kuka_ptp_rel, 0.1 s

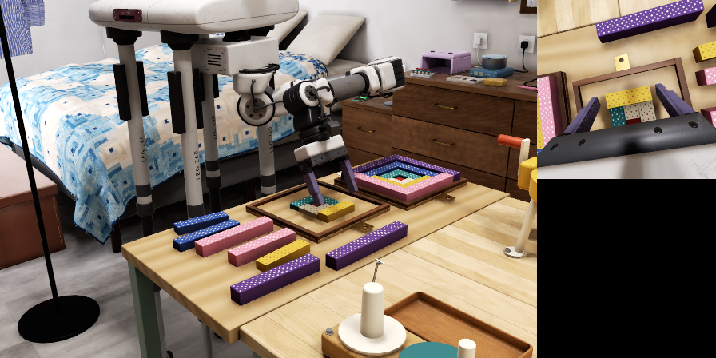R joints -37 102 80 131 102 89 -88, 649 -189 920, 46 -5 -89, -11 -99 0, 97. Torso joints 551. Camera 1337 -1129 1391, -64 68 -35, 74 68 -4

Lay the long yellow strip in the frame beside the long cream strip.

PTP_REL {A1 -0.01, A2 0.03, A3 -0.06, A4 0.07, A5 -0.03, A6 0.03, A7 -0.06}
